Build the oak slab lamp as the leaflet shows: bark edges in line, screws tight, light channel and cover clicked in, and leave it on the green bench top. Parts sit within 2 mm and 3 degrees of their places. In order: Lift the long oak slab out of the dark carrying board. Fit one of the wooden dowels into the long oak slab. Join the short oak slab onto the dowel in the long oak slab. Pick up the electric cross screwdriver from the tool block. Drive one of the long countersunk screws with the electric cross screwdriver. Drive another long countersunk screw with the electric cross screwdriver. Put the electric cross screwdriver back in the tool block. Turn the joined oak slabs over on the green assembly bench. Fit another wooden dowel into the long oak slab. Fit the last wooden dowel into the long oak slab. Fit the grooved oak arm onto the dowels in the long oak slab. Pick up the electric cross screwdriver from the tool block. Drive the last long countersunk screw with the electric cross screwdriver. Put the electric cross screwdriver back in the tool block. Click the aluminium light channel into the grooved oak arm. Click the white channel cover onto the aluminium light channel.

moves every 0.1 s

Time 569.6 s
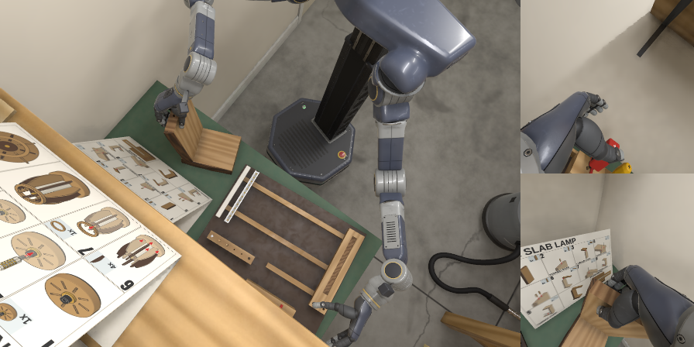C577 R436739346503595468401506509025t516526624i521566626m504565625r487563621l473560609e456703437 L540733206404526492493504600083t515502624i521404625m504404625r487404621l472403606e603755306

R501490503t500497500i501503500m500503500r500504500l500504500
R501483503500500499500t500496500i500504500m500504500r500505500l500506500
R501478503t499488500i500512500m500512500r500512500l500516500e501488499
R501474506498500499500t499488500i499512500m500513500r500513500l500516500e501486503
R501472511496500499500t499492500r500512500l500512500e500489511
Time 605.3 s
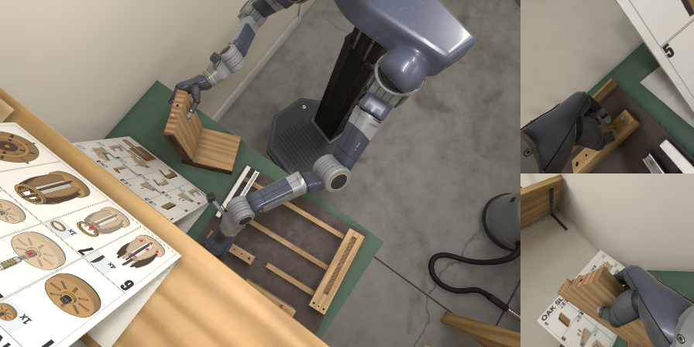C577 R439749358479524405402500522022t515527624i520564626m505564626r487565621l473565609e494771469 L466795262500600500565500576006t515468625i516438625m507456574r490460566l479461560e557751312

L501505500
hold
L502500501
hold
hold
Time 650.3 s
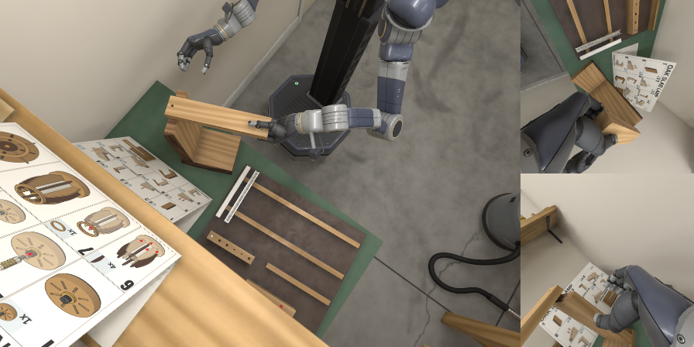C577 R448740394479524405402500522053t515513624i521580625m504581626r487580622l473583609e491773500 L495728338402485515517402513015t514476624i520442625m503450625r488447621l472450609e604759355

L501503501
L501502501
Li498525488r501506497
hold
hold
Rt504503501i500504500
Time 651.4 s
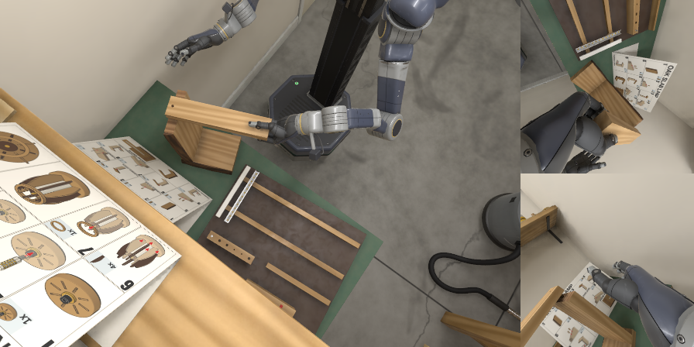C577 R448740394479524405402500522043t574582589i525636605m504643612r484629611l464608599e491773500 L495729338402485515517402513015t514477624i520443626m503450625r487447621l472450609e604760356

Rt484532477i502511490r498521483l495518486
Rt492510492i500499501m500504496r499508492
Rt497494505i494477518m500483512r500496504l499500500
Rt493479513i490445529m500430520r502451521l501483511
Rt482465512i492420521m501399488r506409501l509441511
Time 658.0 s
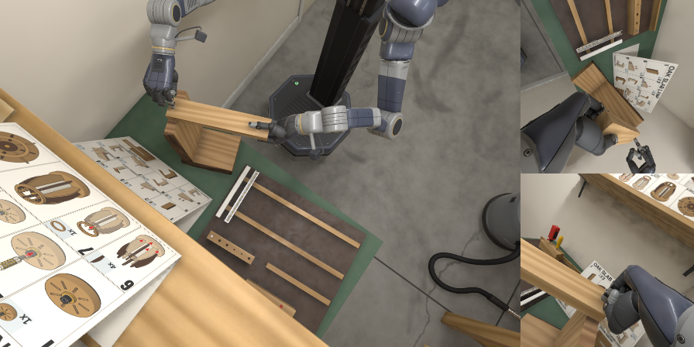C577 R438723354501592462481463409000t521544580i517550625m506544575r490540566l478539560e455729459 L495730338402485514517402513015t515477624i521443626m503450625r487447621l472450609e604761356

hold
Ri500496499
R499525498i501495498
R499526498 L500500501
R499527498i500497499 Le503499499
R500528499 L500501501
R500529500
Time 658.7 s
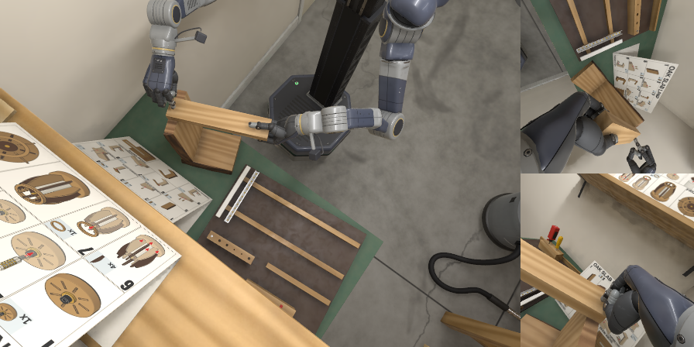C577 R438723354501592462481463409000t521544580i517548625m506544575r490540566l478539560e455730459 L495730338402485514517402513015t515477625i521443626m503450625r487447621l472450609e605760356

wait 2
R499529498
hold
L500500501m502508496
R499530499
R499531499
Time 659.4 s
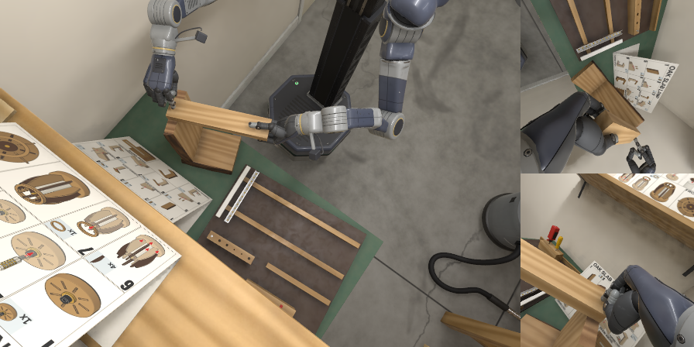C577 R438723354501592461481462409000t521544580i517549625m506544575r490540566l478539560e455730460 L495730339402485514517402513015t515476625i521443626m505450625r487447621l472450609e605760356

R499532498 Lt500462486m500506497
R499533498 L500501500
hold
R498501499500500500500 L498500499
Ri500496499
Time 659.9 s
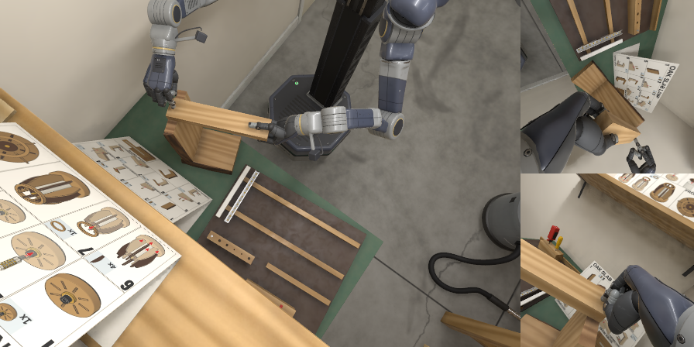C577 R438723354501592460481461410000t521544580i517546624m506544575r490540566l478539560e455731460 L495731338402485515517402512015t515477625i521443625m505450625r487447621l472450609e605760356

R499502498i501496498
hold
Ri500501500
L500500502500500500500t499474492i499518492m500504498r501503499
Lt499494499i500505499m500501500r500501500
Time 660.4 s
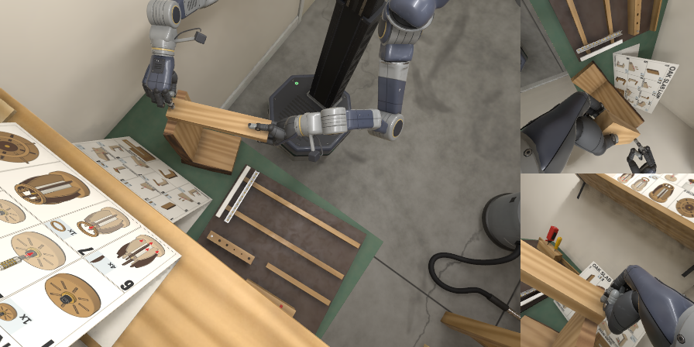C577 R438723354501592460481461410000t521544580i517547624m506544575r490540566l478539560e455731460 L495731338402485515516402512016t515477625i520443625m505450625r487447621l472450609e605760356

Ri500499500 Lt500501500i500499500m500499500r500499500l500499500
Ri500498500 Lt500502500i500498500m500497500r500498500l500497500
Lt500503500i500496500m500496500r500496500l500496500
Lt500503499i500494499m500492500r500493500l500494500
Ri499500500 Lt500508499i500486499m500475501r500485500l500480501
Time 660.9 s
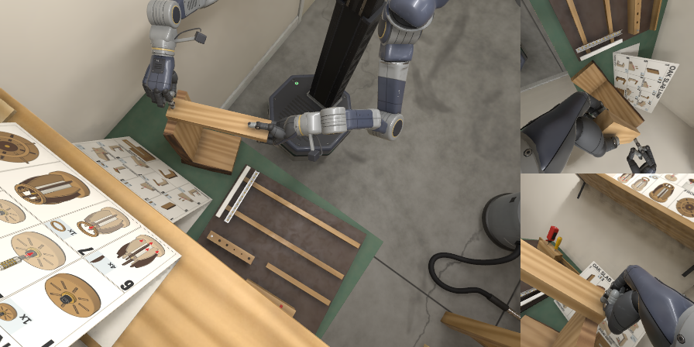C577 R438723354501592460481461410000t521544580i517546624m506544575r490540566l478539560e455731460 L495731338402485515517402512026t515481624i521437625m505443625r487441621l472444609e605760356

Ri500501500 Lt500513499i500480500m500474499r500480501l500473501
Lt500513500i500480500m499476499r500478501l499475501
Lt500506500m499487499r500483500l500484499
Ll501492499
Ri499500500 Lt500498500l501496499
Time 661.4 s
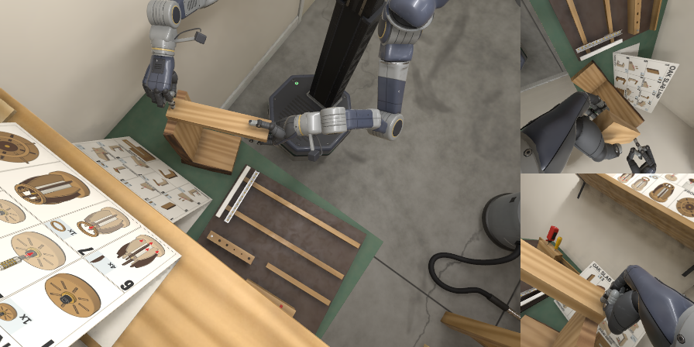C577 R438723354501592460481461410000t521544580i518546624m506544575r490540566l478539560e455731460 L495731338402485515517402512063t515493624i521415625m504415625r487415622l472413609e605760356

hold
Ri499502501 Ll500499500
R501501501 L502500500
R501499501 L505500499
R500495500i499501500 L510500498
R500489500 L516500497
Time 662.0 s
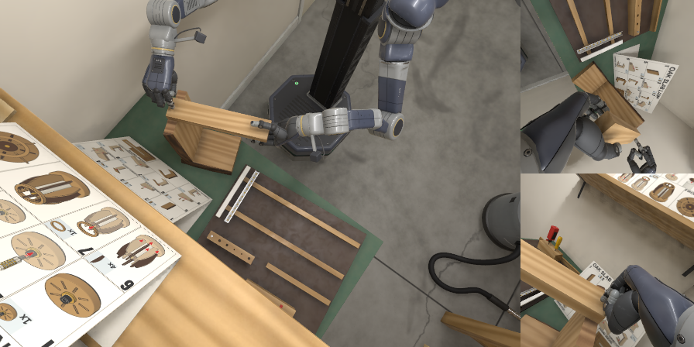C577 R437723354501592461481462410000t521544580i517548625m506544575r490540566l478539560e455730459 L497731338402485515517402512062t515492624i521415625m504415625r487414622l472412609e606761357

R502483501i500501500 L523499496
R502481501i500499500 L529499495
R502483501i500498500 L531499495
R501488501 L528499494
R500493501i500500501 L522500495e512501505
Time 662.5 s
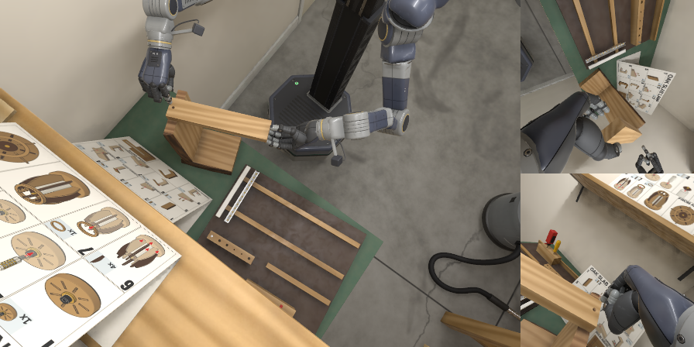C577 R438714354501592461481462410000t521544580i517547624m506544575r490540566l478539560e454725457 L511731334402485515517402512062t515492624i521415625m504415625r487414622l472412609e613764361

R500497501 L515500497
L509500499
L505500500
L502499501
hold
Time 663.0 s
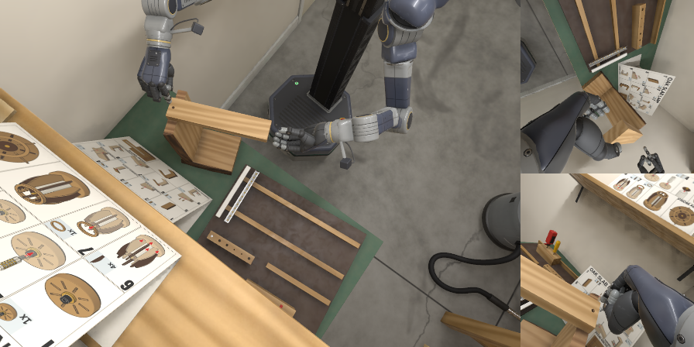C577 R438714354501592461481462410000t521544580i517547624m506544575r490540566l478539560e454724457 L516731333402485515517402512062t515492624i521415625m504415625r487414622l472412609e616765363

hold
R501499501
hold
Rt500501504i499506502m500500501
Rt499497520i498522505m499502515r500499508l500499502
Rt497478539i499538504m498517537r499505532l501499519
Rt495450539i502545500m498549547r497536553l498516542
Rt495448523i503535497m499558534r497564545l493550544
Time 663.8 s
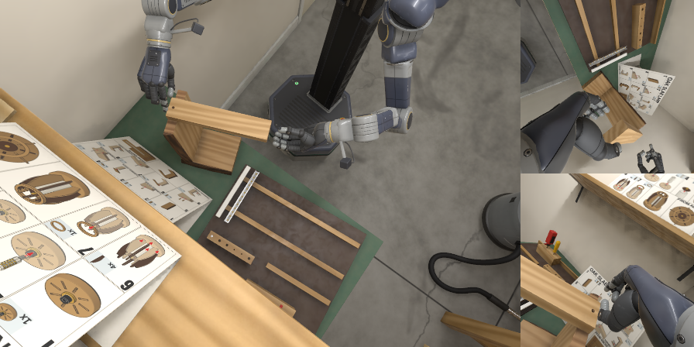C577 R438714353501592461481462410031t518525619i516582629m504560612r489545600l478537581e454724457 L516731333402485515517402512062t515492624i521415625m504415625r487414622l472412609e616764363

Ri502524495m500538514r499560522l492562524
Rt499485497i503512497m500521501r500531503l496548501
Rm500509499r500512498l501521494
Rr500505499l502507497
Rt500501500i501499500m500499499r500500499l501494503
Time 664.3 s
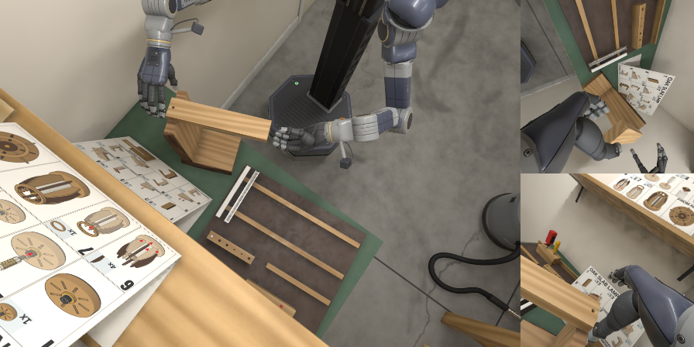C577 R438714353501592461481462410096t515488623i521606624m504606625r487605622l472602604e454724457 L516731333402485515517402512062t515492624i521415625m504415625r487414622l472412609e616764363

R501497502t500510501i500490501m500489500r500489500l500494503
R501494502500501500500t500514501i500487501m500487500r500488500l500492504
R502492504500503499500t500515501i500486501m500487501r500488500l500493503e498494502
R503492506500505499500t500513500i500488500m500488500r500488500l500489502e497494506
R504495510499509498500t500512500i500488500m500488500r500488500l500490501e498501507
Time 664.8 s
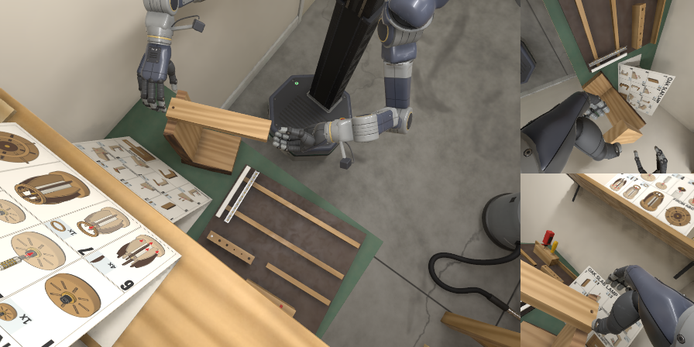C577 R438711355500592461477462410069t515505624i521589626m504589626r487590622l472589609e453722459 L516731333402485515517402512062t515492624i521415625m504415625r487414622l472412609e616765363

R506498513499513497500t500508500i500498500m500498500r500495500l500497500e499505508
R507502515499516496500t500501500i500499500m500499500l501500500e499507510
R508505516499517496500t500506500i500496500m500498500r500498500l500499500e499507510
R508507517499517497500t501523497i500485499m500491499r500497500
R508508517498518497500t500501500i500497500m500496500
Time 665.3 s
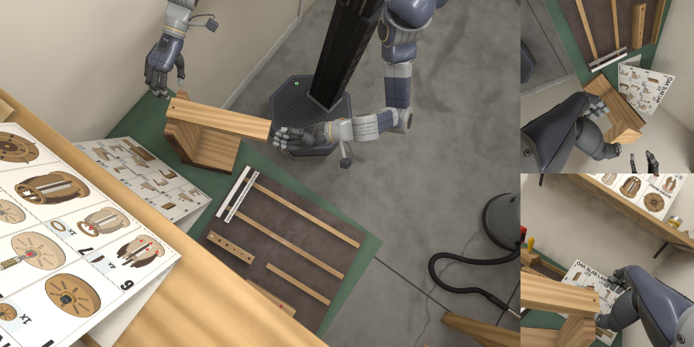C577 R441713362494591459450462422047t515518624i521579625m504581625r487582622l472583609e452726464 L516731333402485515517402512062t515492624i521415625m504415625r487414622l472412609e616765363

R508508516497518497500t500496500i500501500m500498500r500498500l500499500
R508508516497517498500t499488501i500506500m500502500r500499500l501500500
R508508516496517498500m500501500
R508509516495517498500t500498500
R507509516494517499500e503510502
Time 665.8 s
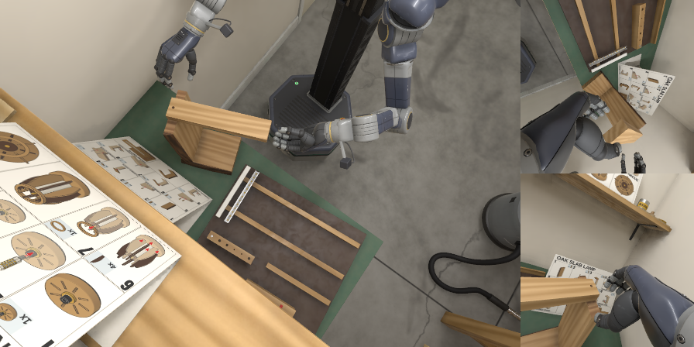C577 R445717371484588456426460446052t515514624i521580625m504580625r487581622l473583609e454733466 L516731333402485515517402512062t515492624i521415625m504415625r487414622l472412609e616764363

R507510515493517500500l499500500e504510501
R506511514492516500500e506514500
R506512513491515501500e507518502
R505514513490513502500
R505515512488512502500
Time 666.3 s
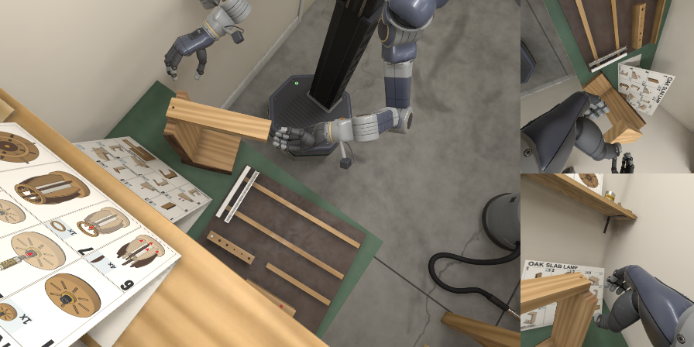C577 R447723378469580448415453477052t515513624i521580625m504580625r487581622l472583609e457741468 L516731333402485515517402512062t515492624i521415625m504415625r487414622l472412609e616764363

R504516510486510502500
R503516509485508503500
R502518508484506503500e518529519
R501519506483504503500
R501520504483501503500
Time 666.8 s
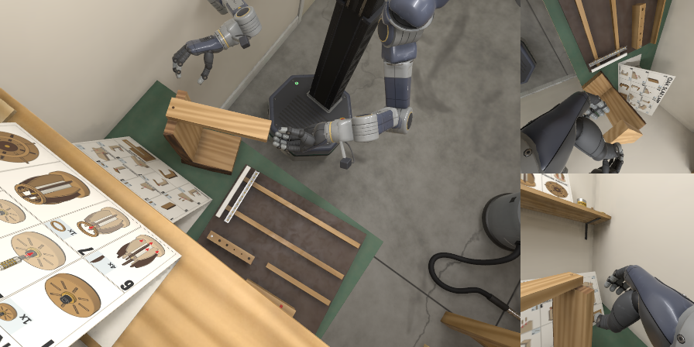C577 R447732381458561432416446504052t515513624i521580625m504580625r487581622l472583609e467758477 L516731333402485515517402512062t515492624i521415625m504415625r487414622l472412609e616765362

R501521503483498502500
R502523502483496500500e532526530
R503523501483494498500e533522528
R504524501484493496500e533519526
R505525501486492494500
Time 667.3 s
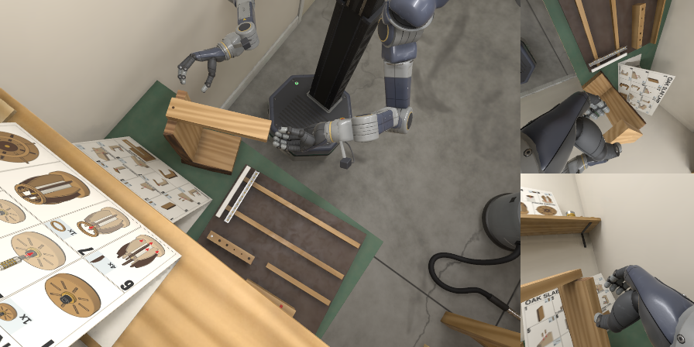C577 R449744381465537414414451514052t515513624i521580625m504580625r487581622l472583609e485771492 L516731333402485515517402512062t515492624i521415625m504415625r487414622l472412609e616764362

R507525501488490492500
R508525501489490490500
R509524502491490487500
R511524503494491486500e508498517
R512524504496491485500
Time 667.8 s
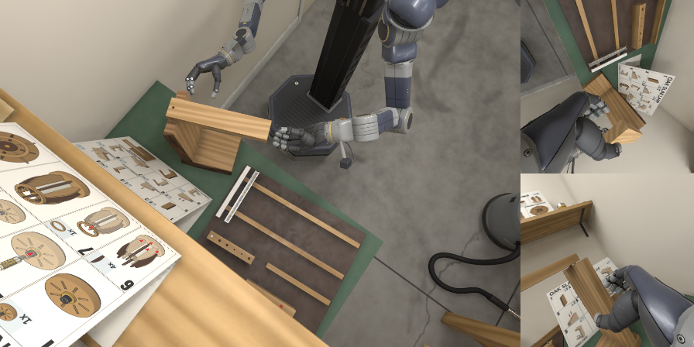C577 R454757381487525404404472505052t515513624i521580625m504580625r487581622l472583609e497775502 L516731333402485515517402512062t515492624i521415625m504415625r487414622l472412609e616764362

R512524504498492484500
R512522504499493485500
R511518504500494487500
R508513503501495490500
R506508502501497494500
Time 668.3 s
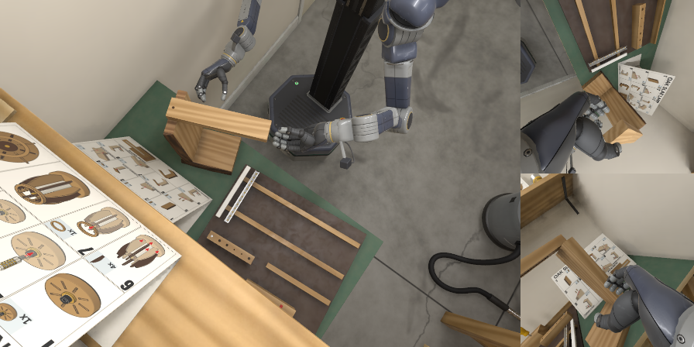C577 R461768382506524403400497493052t515513624i521580625m504580625r487581622l472583609e494771509 L516731333402485515517402512062t515492624i521415625m504415625r487414622l472412609e616764362

R504505502501498497500
hold
R501499501500500500500
hold
Lt500501500i500499500m500499500r500499500l500499500
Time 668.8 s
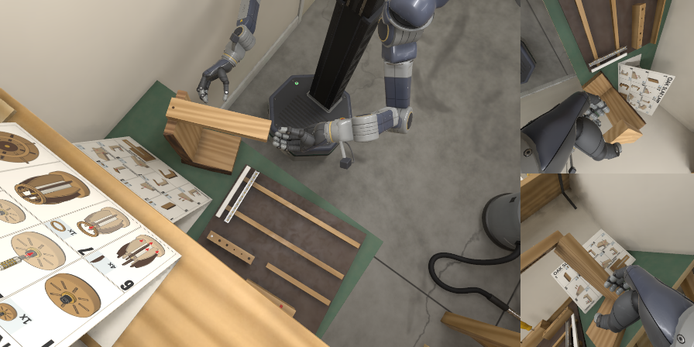C577 R462769382508524403400500492052t515513624i521580625m504580625r487581622l472583609e493770510 L516731333402485515517402512062t515492624i521415625m504415625r487414622l472412609e616764362

L503500497498500499500t500509500i500491500m500491500r500490500l500492497
L508500492496500499500t500510500i500489500m500490500r500489500l500491497
L515500483493500499500
L522500474489500498500
L528501467485500496500e515491495
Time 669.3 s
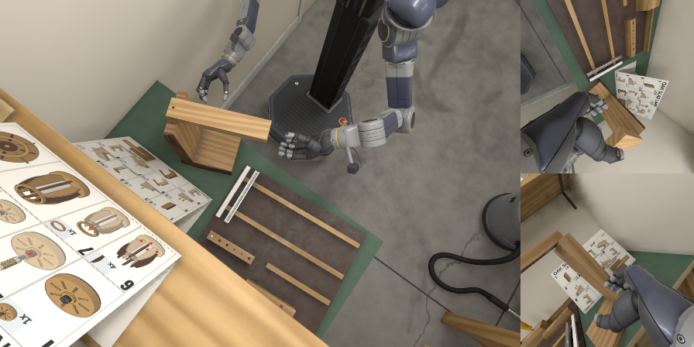C577 R461769382508524403400500492052t515513624i521580625m504580625r487581622l472583609e493770510 L521731326402489516515404523082t515501624i521404625m504405625r487404622l472403606e618763362

L532501462483500496500e517489495
L535501461482500496500
L536501461482500495500
R500500501 L536502462482499495500
L535502464482498495500e514494500
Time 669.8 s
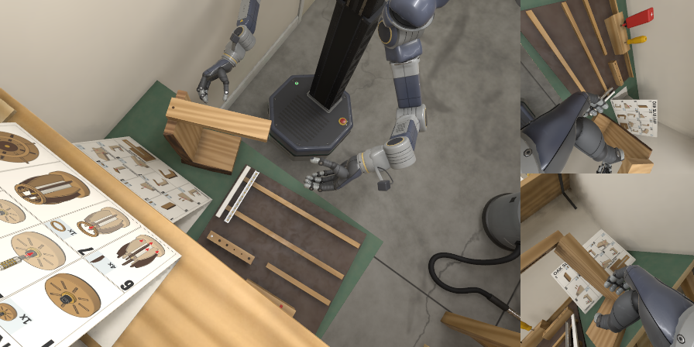C577 R462769382508524403400500492052t515513624i521580625m504580625r487581622l472583609e493770510 L540733305402503518506415553083t515502624i521404625m504405625r487404622l472403606e626758360

L536502465482497495500e514494501
L536502466482497495500e511496502
L536502466482497496500e509497503
L536503467482496496500e509498504
L536504468482495495500
